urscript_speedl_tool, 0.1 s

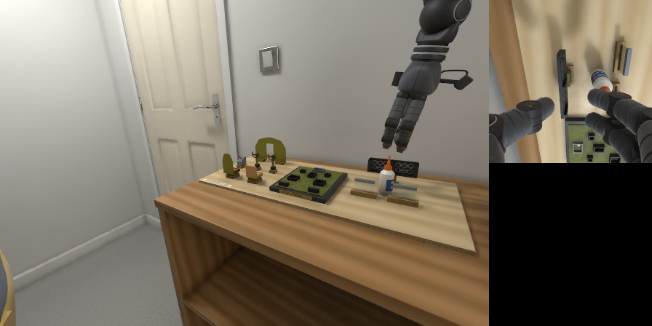R 372 139 546, -12 98 14, -67 2 -74, 36, tips 0 -30 177, 15 29 178, -15 29 178. Base. Camera 277, -2 30 95, 100 7 0

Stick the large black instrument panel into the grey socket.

speedl(in_tool([-0.014, -0.043, 0.091, -0.14, 0.43, -0.21]), a=5)
rq_move(194)
set_thumb([0.000, 0.000, 0.000])
set_index([0.000, 0.000, 0.000])
set_middle([0.000, 0.000, 0.000])
set_base([0.000, 0.000, 0.00])
